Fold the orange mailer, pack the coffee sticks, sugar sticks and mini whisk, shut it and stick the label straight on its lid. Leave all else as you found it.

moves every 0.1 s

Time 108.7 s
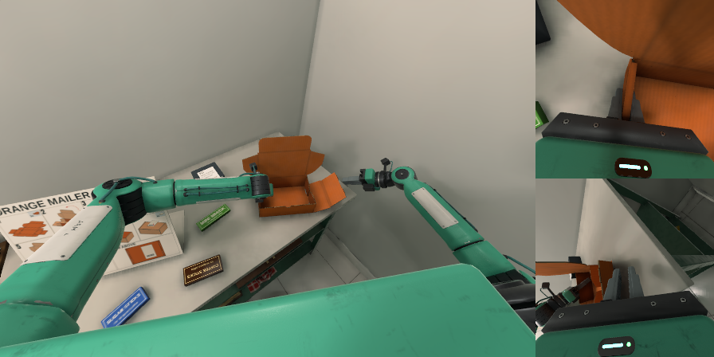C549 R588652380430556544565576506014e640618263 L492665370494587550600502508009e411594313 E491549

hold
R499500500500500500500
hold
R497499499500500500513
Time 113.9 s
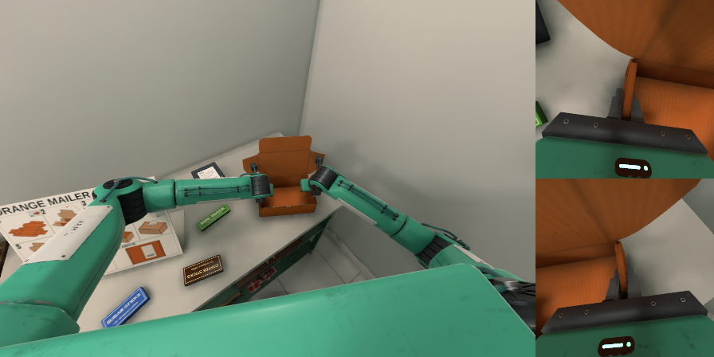C549 R549660376497587550600498509010e621625289 L492665370494586550600502508009e411595313 E491549

R499509500501501498507
R499513500
R499517500500500498507
R499519500e497503501
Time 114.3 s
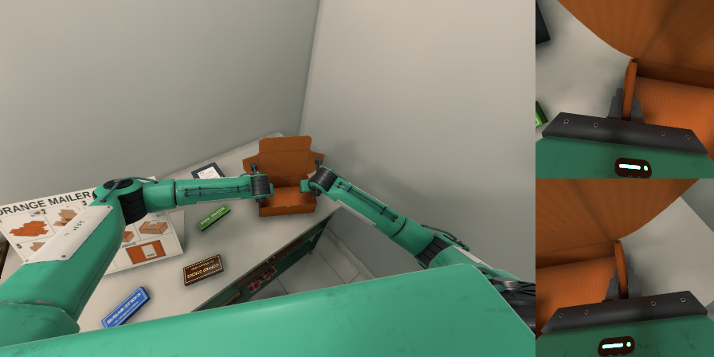C549 R549662377497586552600498509011e621626289 L492665371494586550600502508009e411595314 E491549

R499520499
R499519499499501497507
R499521499499501497500
R499520499500500498507
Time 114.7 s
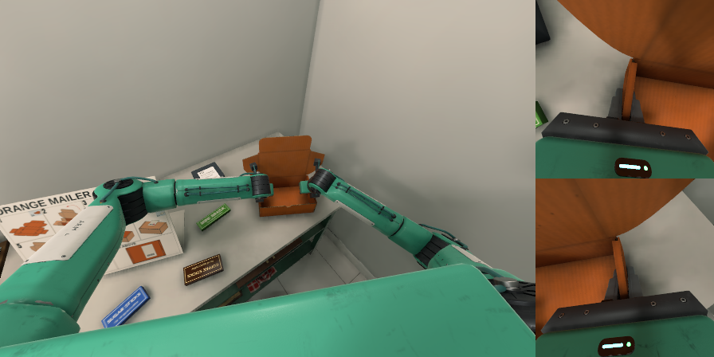C549 R549664377498587550600497509011e620626290 L492665371494586550600502508009e411595314 E491549

hold
hold
R499516500
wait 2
R499518501504500499500
R500520502505500499500
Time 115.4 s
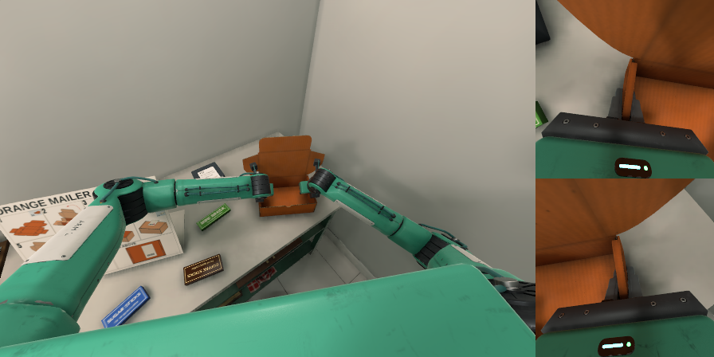C549 R549664377498587549600497509011e620626290 L492665371494586550600502508009e411595314 E491549

R500522502506500499500
R501523503507500499500
hold
hold
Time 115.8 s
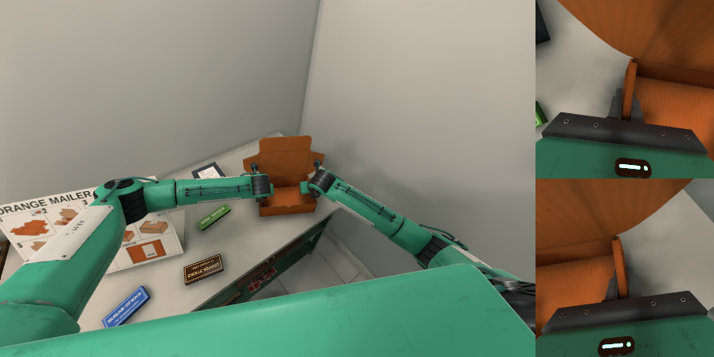C549 R549665377498586550600497509011e621626290 L492665372494586550600502508009e412595314 E491549

hold
hold
hold
R501509503506500499520 L497507499499499503521
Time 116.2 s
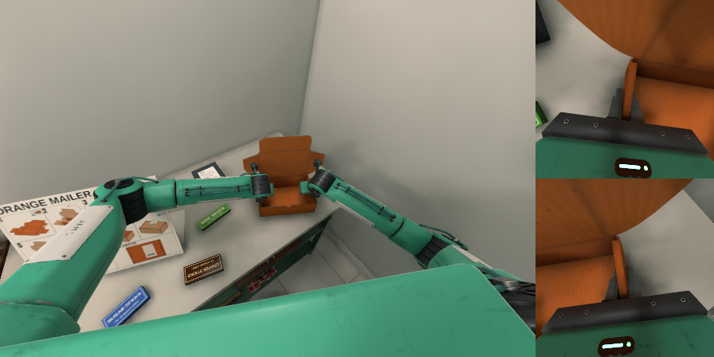C549 R549664377498586550600497509011e621626290 L492665372494586550600502508009e412595314 E491549

R501495502 L497501499
R501484500 L498491498
R500476495 L499481493e498489503
R502461489504499500500 L500464486e493481504
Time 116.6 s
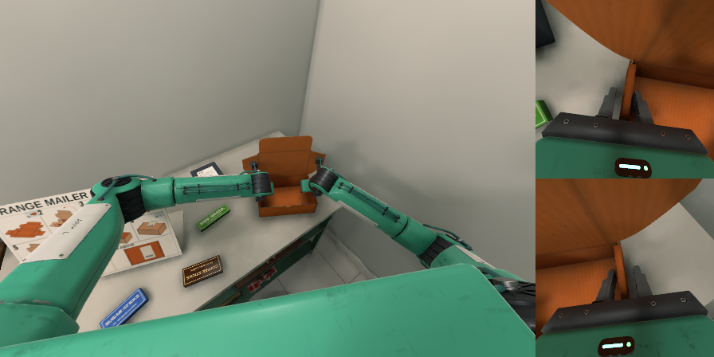C549 R549658374499585553600496509031e622624286 L492661368492587549599504509030e410592312 E491549

R506449488502496500531 L498452481501500501540e490477504
R516451498502487502500 L492452474500501501540e483478501
R526459510502477503500 L485459467499503501531e476480497
R527471515501471503500 L477476459496510502500e467484490
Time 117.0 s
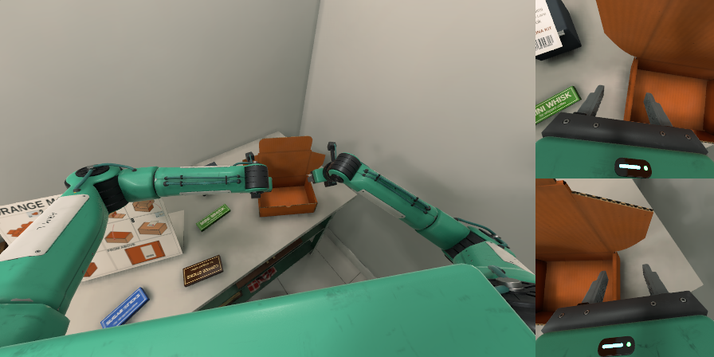C549 R557638374486583555596498528062e635612286 L489641358492587549600505507081e403582313 E491549

R521481515501470504500 L471493453492518504500e460487484
R516487515502470505500 L469505451490523505500e459488481
R512491513502470505500 L470510452489526505500
R511493512502470504500 L470511452489527506500
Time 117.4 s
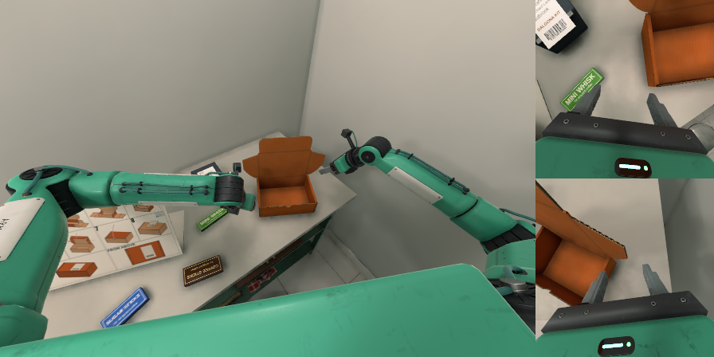C549 R565632381458580543574502568062e644599283 L476641337501592539596510473082e385577305 E491549

R510494511503470504500 L470511452489526506500
R508495510502469505500 L471511452488526505500
R507496509502469505500 L470511451488527505500
R506496510502469504500 L469511452489527506500e474488477
